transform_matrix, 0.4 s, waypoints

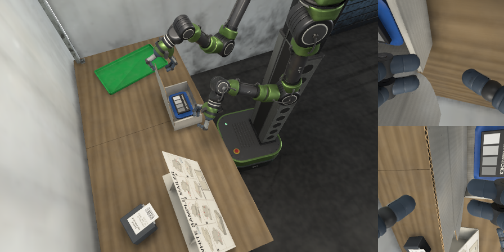R 613 10 325, 29 3 -96, -95 -8 -30, 49, tips 0 -34 131, 12 33 132, -12 33 132. L 490 210 124, 53 -17 -83, 2 98 -18, 40, tips 0 29 130, 12 -28 131, -12 -28 130. Base. Camera 625 822 1114, -8 -51 -86, -97 23 -5
right matrix: 0.086 -0.952 0.294 0.613 -0.996 -0.082 0.025 0.010 0.000 -0.295 -0.955 0.325; gripper: 0.049; thumb: 0.000 -0.034 0.131; index: 0.012 0.033 0.132; middle: -0.012 0.033 0.132
left matrix: -0.845 0.018 0.534 0.490 -0.084 0.983 -0.166 0.210 -0.528 -0.185 -0.829 0.124; gripper: 0.040; thumb: 0.000 0.029 0.130; index: 0.012 -0.028 0.131; middle: -0.012 -0.028 0.130
base: 0.000 0.000 0.000

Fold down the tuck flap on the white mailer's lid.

right matrix: 0.085 -0.951 0.297 0.621 -0.996 -0.081 0.028 0.010 -0.002 -0.299 -0.954 0.298; gripper: 0.034; thumb: 0.000 -0.028 0.129; index: 0.012 0.026 0.131; middle: -0.012 0.026 0.131
left matrix: -0.847 0.035 0.530 0.497 -0.069 0.982 -0.175 0.153 -0.527 -0.185 -0.830 0.069; gripper: 0.032; thumb: 0.000 0.024 0.127; index: 0.012 -0.024 0.130; middle: -0.012 -0.025 0.129
